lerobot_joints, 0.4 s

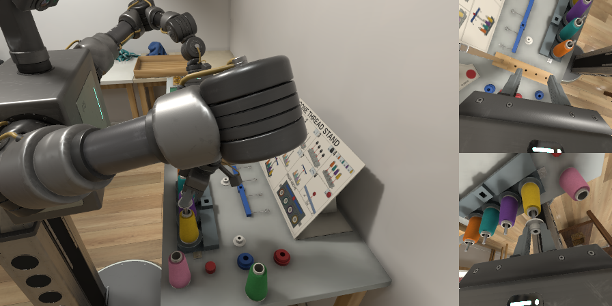R joints 116 27 -118 131 -49 28 -145, 321 -144 180, -40 15 -91, -35 -94 0, 21. L joints 120 54 -110 126 -57 22 -98, 439 232 243, 2 -42 -91, -100 -6 0, 52. Torso joints 698. Base. Camera 291 -661 675, 22 79 -57, 96 -27 1
{"right_j1.pos": 115.9, "right_j2.pos": 26.8, "right_j3.pos": -118.2, "right_j4.pos": 131.2, "right_j5.pos": -49.2, "right_j6.pos": 28.5, "right_j7.pos": -144.8, "right_grip.pos": 19, "left_j1.pos": 119.6, "left_j2.pos": 53.9, "left_j3.pos": -110.2, "left_j4.pos": 125.8, "left_j5.pos": -57.5, "left_j6.pos": 21.8, "left_j7.pos": -98.0, "left_grip.pos": 48, "t1.pos": 697.9, "forward.pos": 0.0, "left.pos": 0.0, "turn_left.pos": 0.0}

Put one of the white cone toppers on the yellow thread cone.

{"right_j1.pos": 113.3, "right_j2.pos": 26.2, "right_j3.pos": -119.2, "right_j4.pos": 130.5, "right_j5.pos": -49.2, "right_j6.pos": 25.8, "right_j7.pos": -146.0, "right_grip.pos": 0, "left_j1.pos": 119.5, "left_j2.pos": 53.9, "left_j3.pos": -110.2, "left_j4.pos": 125.7, "left_j5.pos": -57.5, "left_j6.pos": 21.8, "left_j7.pos": -98.1, "left_grip.pos": 48, "t1.pos": 697.8, "forward.pos": 0.0, "left.pos": 0.0, "turn_left.pos": 0.0}
